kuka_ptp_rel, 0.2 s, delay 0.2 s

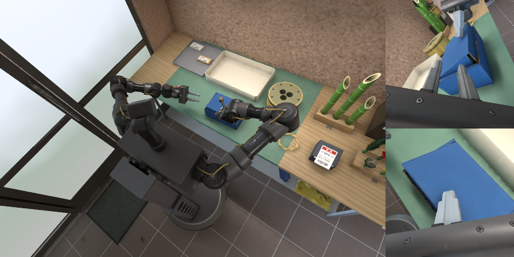R joints 102 26 -111 130 -45 -36 -62, 495 -47 132, 49 47 -74, 84 -50 24, 0. L joints 70 60 -103 117 8 15 -169, 490 132 148, 28 -95 -13, -59 -6 -80, 28. Torso joints 683. Base. Camera -74 -412 1217, 30 37 -88, 53 -83 -17

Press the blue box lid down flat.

R: PTP_REL {A1 -0.75, A2 -0.01, A3 -0.15, A4 0.02, A5 0.25, A6 -0.74, A7 -0.47}
